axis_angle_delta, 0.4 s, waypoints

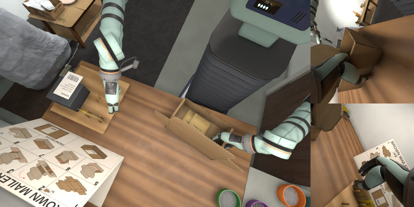R 564 -303 135, 13 -9 -99, 84 53 6, 22, tips 13 22 104, 18 56 105, 3 56 105. L 455 104 15, 38 0 -92, 0 100 0, 6, tips 12 -30 103, 17 -47 103, 3 -50 104. Base. Camera 633 -72 662, -27 -20 -94, -56 83 -2

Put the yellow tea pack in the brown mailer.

right position: 8.5 -7.0 -1.3; rotation: -0.14 0.13 -0.98 17.8; gripper: 2.1; thumb: 0.0 0.0 0.0; index: 0.0 0.0 0.0; middle: 0.0 0.0 0.0
left position: 0.1 0.1 -0.8; rotation: 0.84 0.55 0.01 0.5; gripper: 0.0; thumb: 0.2 -0.9 -0.3; index: 0.0 0.2 0.0; middle: 0.0 0.0 -0.1
base: 0.0 0.0 0.0
